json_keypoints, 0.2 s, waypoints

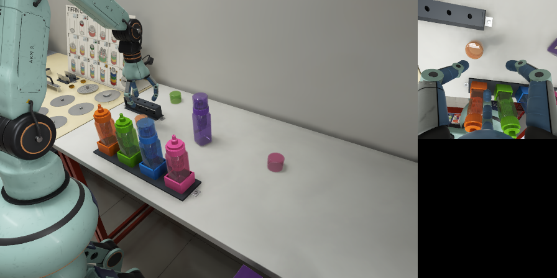R 391 129 147, -1 -1 -100, -21 -98 1, 75, tips 0 -46 147, 40 23 147, -39 22 146. Base. Camera -105 -773 671, 55 59 -59, 71 -70 -5
{"arm": {"points": [392.0, 130.1, 266.7, 401.0, 176.0, 146.3, 381.2, 82.8, 147.0], "thumb": [0.0, -45.9, 146.5], "index": [39.7, 23.1, 146.5], "middle": [-39.1, 22.5, 146.2]}, "base": [0.0, 0.0, 0.000]}

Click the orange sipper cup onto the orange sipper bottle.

{"arm": {"points": [396.3, 164.6, 231.7, 404.7, 212.3, 111.9, 386.4, 118.5, 111.5], "thumb": [0.0, -46.0, 146.5], "index": [39.8, 23.3, 146.3], "middle": [-39.2, 22.6, 146.1]}, "base": [0.1, 0.0, 0.000]}
